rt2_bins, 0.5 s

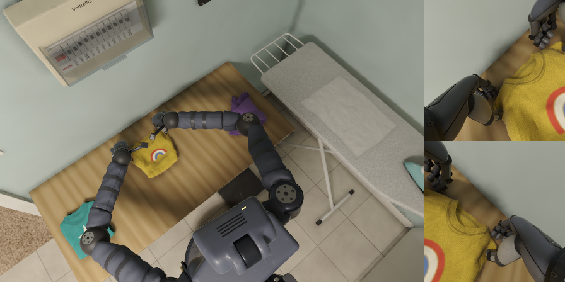R 680 -108 16, -7 0 -100, 99 14 -7, 33, tips 15 23 124, 21 71 125, 4 70 125, -13 71 121, -27 72 109. L 671 86 16, -6 1 -100, -99 15 6, 32, tips 15 -23 124, 21 -68 125, 4 -71 125, -13 -71 121, -27 -74 109. Base. Camera 83 70 1266, 30 -24 -92, -63 -78 0

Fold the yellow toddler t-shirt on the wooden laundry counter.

0 121 128 128 128 128 128 206 128 132 128 128 123 128 128 121 128 128 121 128 128 121 128 122 128 128 128 128 128 206 128 124 128 128 133 128 128 134 128 128 134 128 128 134 128 128 128 128
